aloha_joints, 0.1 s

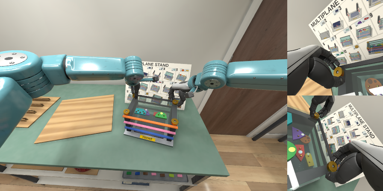R joints 123 40 -117 107 78 -45 45, 550 -131 166, 0 -1 -100, 87 49 -1, 31, tips 15 24 125, 24 70 125, 7 70 125. L joints 111 19 -101 91 63 -83 94, 593 83 167, 1 0 -100, -95 -32 -1, 31, tips 15 -24 124, 24 -70 125, 6 -70 125. Torso joints 263. Base. Head 4 39. Camera 170 6 508, 77 6 -63, 7 -100 0
[1.931, 0.339, -1.768, 1.592, 1.099, -1.450, 1.634, 0.32, 0.015, -0.024, 0.124, 0.024, -0.070, 0.125, 0.006, -0.070, 0.125, 2.149, 0.697, -2.045, 1.865, 1.364, -0.789, 0.788, 0.32, 0.015, 0.024, 0.125, 0.024, 0.070, 0.125, 0.007, 0.070, 0.125, 0.263, 0.000, 0.000, 0.000, 0.072, 0.688]

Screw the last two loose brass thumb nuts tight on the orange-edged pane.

[1.913, 0.221, -1.751, 1.451, 1.144, -1.651, 1.877, 0.32, 0.016, -0.024, 0.124, 0.024, -0.070, 0.125, 0.006, -0.070, 0.125, 2.070, 0.740, -1.961, 1.754, 1.692, -0.732, 0.158, 0.32, 0.015, 0.024, 0.125, 0.024, 0.069, 0.125, 0.007, 0.070, 0.125, 0.263, 0.000, 0.000, 0.000, 0.073, 0.688]
